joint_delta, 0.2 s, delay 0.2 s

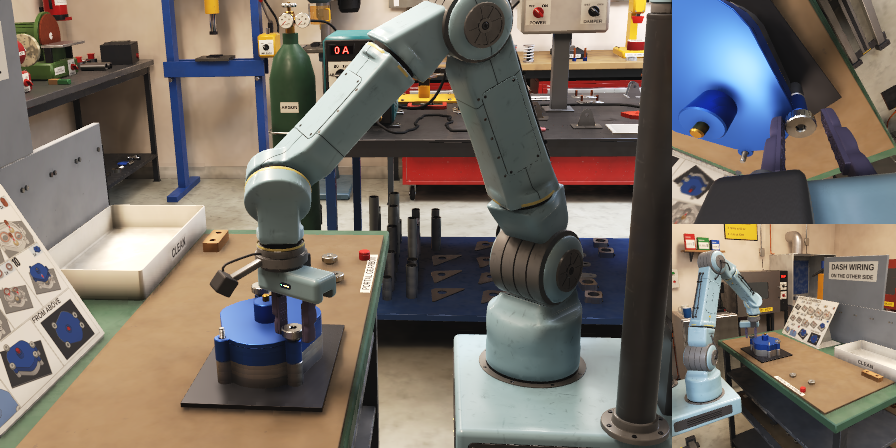R joints -49 18 -22 118 -4 53 129, 416 215 102, 1 0 -100, -86 51 -1, 37. Torso joints 468. Base. Camera 203 1221 563, 13 -95 -30, -99 -13 -3

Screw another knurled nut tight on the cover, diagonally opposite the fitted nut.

R589502626482449503042500 B500500500
